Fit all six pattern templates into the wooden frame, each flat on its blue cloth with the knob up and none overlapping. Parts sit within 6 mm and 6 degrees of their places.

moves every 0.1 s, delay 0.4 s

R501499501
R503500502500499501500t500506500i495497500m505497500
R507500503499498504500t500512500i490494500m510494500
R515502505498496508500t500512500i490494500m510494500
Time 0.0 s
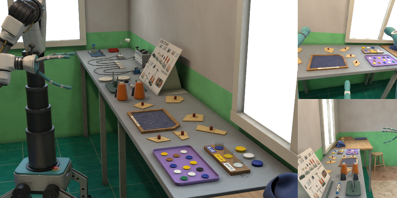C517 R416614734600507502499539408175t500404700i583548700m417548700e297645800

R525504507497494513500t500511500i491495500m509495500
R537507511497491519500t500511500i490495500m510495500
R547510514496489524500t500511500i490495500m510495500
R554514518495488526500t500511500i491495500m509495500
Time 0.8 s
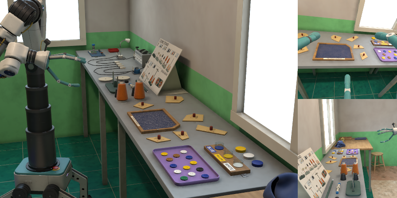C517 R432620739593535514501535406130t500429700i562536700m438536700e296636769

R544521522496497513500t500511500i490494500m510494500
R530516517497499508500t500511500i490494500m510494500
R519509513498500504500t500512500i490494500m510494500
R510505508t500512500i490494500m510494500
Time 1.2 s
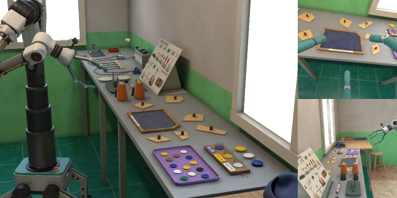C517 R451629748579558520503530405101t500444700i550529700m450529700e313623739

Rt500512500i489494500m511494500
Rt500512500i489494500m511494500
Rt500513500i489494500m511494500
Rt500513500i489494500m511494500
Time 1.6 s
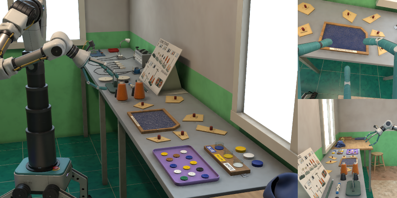C517 R459634752574564519501528404072t500459700i537521700m463521700e322619732

Rt500506500i489494500m511494500
Rt500505500i495497500m505497500
Rt500503499i498499499m502499499
R499498502t500509498i493496497m507496497
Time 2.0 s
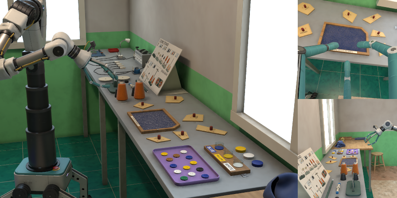C517 R460635752574564519501528404040t500475700i524514700m476514700e323619732

R498497503t500501500i499499500m501499500
Ri500500501m500500501
hold
hold
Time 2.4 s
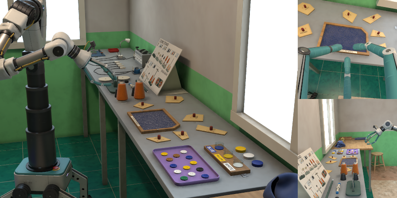C517 R460635752574564519501528404025t500482699i517510699m483510699e323619732

hold
B501497503
B505489512
B510478523
B515466534
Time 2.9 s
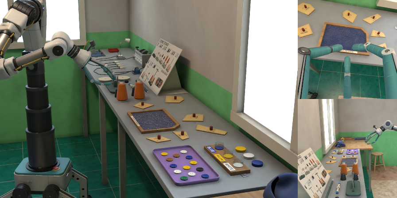C517 R459634753574564519501528404025t500481700i517510700m483510700e322619732

B519456544
B523449553
B527445559
B529442562
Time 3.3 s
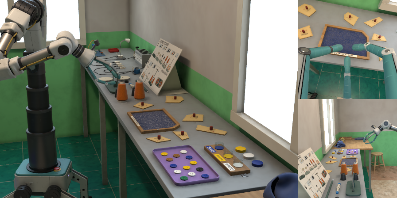C517 R468634753573564523507527404025t500481700i517510700m483510700e333619723

B529442563
B528443562
B526446558
B523451552
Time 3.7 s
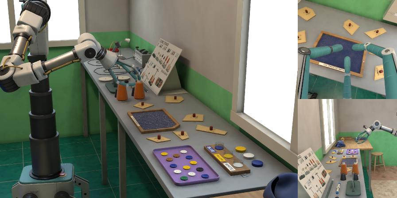C517 R495634749568564536523528407025t500481700i517510700m483510700e366619699

B520459544
B516468535
B510478524
B504489512
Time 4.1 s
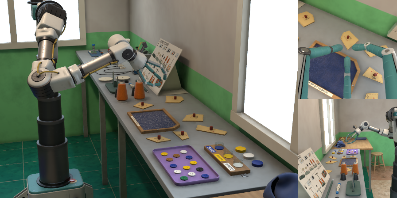C517 R522635753561564547538528412025t500481700i517510700m483510700e403619681

hold
hold
R499498502
hold
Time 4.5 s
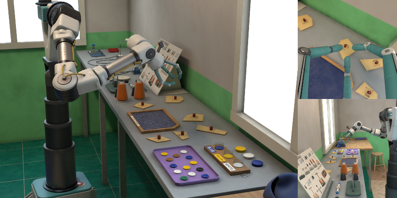C517 R533635757557564551545528415025t500481700i517510700m483510700e421619675

hold
hold
hold
hold
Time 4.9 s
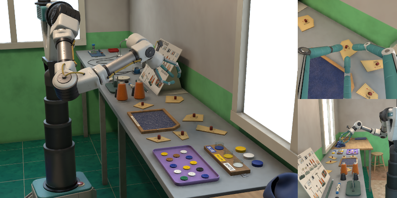C517 R532634758557564551545527415025t500481700i517510700m483510700e421619676

hold
hold
R501501503499499502500
R505503506498498504500
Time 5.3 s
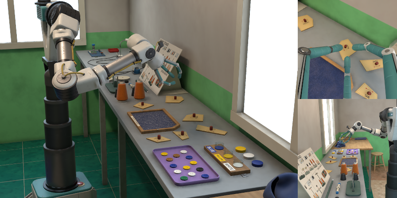C517 R533634757557564551545528415025t500481700i517510700m483510700e421619676

R511508512496495508500
R517513517494493512500
R520517520492492515500
R522518520491492515500
R521518519490493514500e562457505
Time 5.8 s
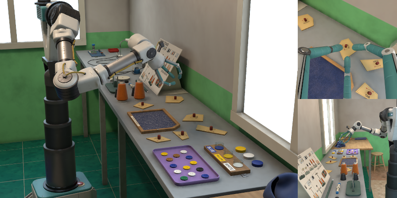C517 R534635758555566551546528415025t500481700i517510700m483510700e426616675

R519517517490494513500e556466512
R517516514490494511500e548484520
R516516514490495510500e541505529
R517517516489494510500
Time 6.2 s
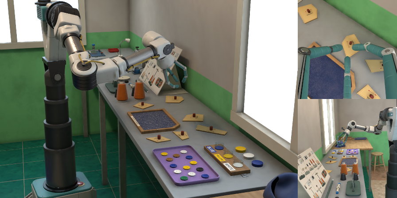C517 R539642764540577550548528417025t500481700i517510700m483510700e442606674

R521522521486493511500
R526526526482492512500
R528529529478492512500
R527528528476493510500
